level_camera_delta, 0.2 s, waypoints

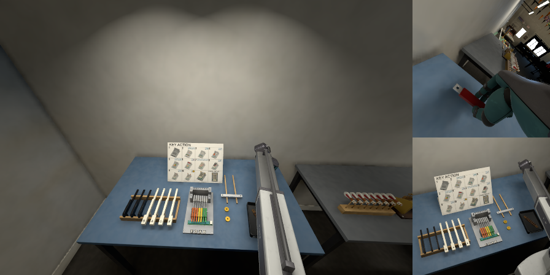R 479 774 734, 0 100 0, 100 0 -4, 15, tips 15 31 122, 24 60 122, 6 60 124, -8 29 72, -16 30 62. Base. Camera 872, 0 56 83, 100 0 0

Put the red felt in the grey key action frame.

R501498500500500500485t502512496i499496499m500495498r500500498l500501501 B500500500
